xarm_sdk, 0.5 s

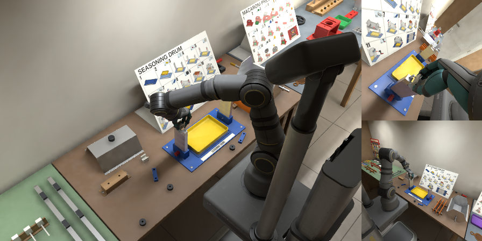R 397 72 176, 1 0 -100, -1 -100 0, 18, tips 12 24 104, 19 53 105, 5 54 105. Base. Camera -234 685 1116, 50 -48 -72, -70 -71 -1
arm.set_servo_cartesian([397.1, 72.0, 175.8, -179.7, -0.4, -0.5])
arm.set_gripper_position(185)
arm.move_thumb(12.2, 23.5, 104.2)
arm.move_index(19.3, 53.5, 105.1)
arm.move_middle(5.2, 53.8, 105.0)
base.move(0.0, 0.0, 0.0)

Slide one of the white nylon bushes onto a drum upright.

arm.set_servo_cartesian([396.7, 73.2, 166.4, -183.3, -5.3, -0.3])
arm.set_gripper_position(27)
arm.move_thumb(14.7, 42.7, 97.8)
arm.move_index(18.0, 42.8, 101.4)
arm.move_middle(5.3, 43.9, 101.0)
base.move(0.0, -0.1, 0.0)
